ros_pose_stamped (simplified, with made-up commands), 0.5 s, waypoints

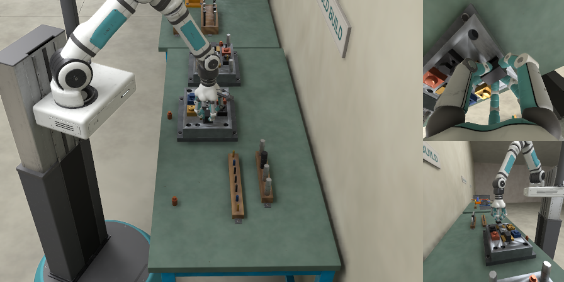R 379 385 972, 0 0 -100, -91 -42 0, 23, tips 0 -17 146, 27 -9 145, 11 18 145, -9 19 144, -28 -9 145. Base. Camera 1019 -1078 2164, -30 71 -64, 92 40 1
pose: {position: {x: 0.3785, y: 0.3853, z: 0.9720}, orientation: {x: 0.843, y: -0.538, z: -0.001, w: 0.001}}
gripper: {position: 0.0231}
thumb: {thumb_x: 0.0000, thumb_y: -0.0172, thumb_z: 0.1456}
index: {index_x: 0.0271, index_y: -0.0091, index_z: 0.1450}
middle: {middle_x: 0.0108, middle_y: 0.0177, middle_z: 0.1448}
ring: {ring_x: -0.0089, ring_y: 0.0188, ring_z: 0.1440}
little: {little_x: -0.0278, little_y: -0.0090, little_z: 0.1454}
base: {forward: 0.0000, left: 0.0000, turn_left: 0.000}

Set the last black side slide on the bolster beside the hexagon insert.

pose: {position: {x: 0.3751, y: 0.3892, z: 0.9534}, orientation: {x: 0.832, y: -0.555, z: -0.004, w: 0.005}}
gripper: {position: 0.0078}
thumb: {thumb_x: 0.0000, thumb_y: 0.0118, thumb_z: 0.1236}
index: {index_x: -0.0119, index_y: 0.0032, index_z: 0.1160}
middle: {middle_x: 0.0089, middle_y: -0.0181, middle_z: 0.1228}
ring: {ring_x: -0.0119, ring_y: -0.0162, ring_z: 0.1250}
little: {little_x: 0.0112, little_y: 0.0060, little_z: 0.1164}
base: {forward: -0.0001, left: -0.0002, turn_left: 0.000}
